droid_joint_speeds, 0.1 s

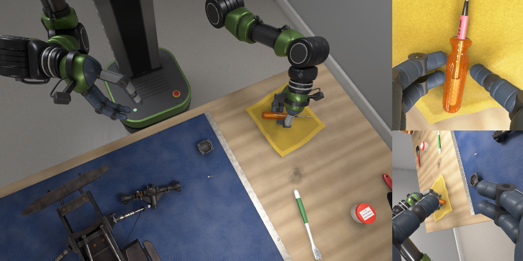R joints 17 10 130 78 -74 122, 573 -162 227, 65 53 -55, -15 -62 -77, 40, tips 0 -29 145, 12 28 147, -12 28 147. L joints 8 30 87 20 -82 152, 686 264 18, 0 0 -100, 91 -40 0, 25, tips 0 22 145, 12 -20 146, -12 -20 146. Torso joints 546. Camera 847 -165 722, -30 21 -93, 44 90 6

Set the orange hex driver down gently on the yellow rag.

[0.00, 0.00, 0.00, 0.00, 0.00, 0.00, 0.69, 0.000, 0.000, 0.000, 0.000, 0.000, 0.000, 0.000, 0.000, 0.000, 0.00, 0.11, 0.15, -0.01, -0.25, 0.09, 0.79, 0.000, 0.000, 0.000, 0.000, 0.000, 0.000, 0.000, 0.000, 0.000, 0.000]
